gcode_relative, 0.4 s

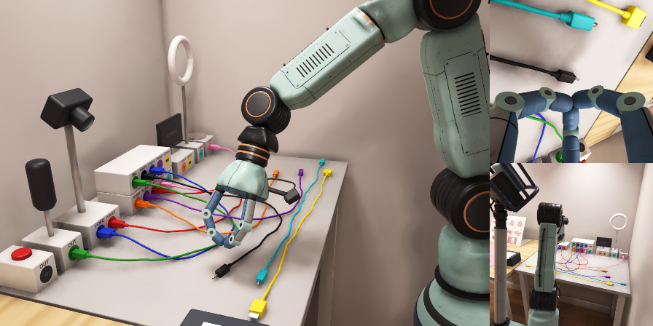R 397 228 51, 15 52 -84, 24 81 54, 1, tips 0 -7 134, 8 4 138, -9 4 138. Base. Camera 149 843 446, 30 -89 -35, -95 -32 -2

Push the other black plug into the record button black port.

G91 G1 X0.0 Y0.0 Z0.0 A0.0 B0.0 C0.0 S11.0
M100 (index) 5.5 4.2 6.8
M100 (middle) -5.5 4.2 6.8
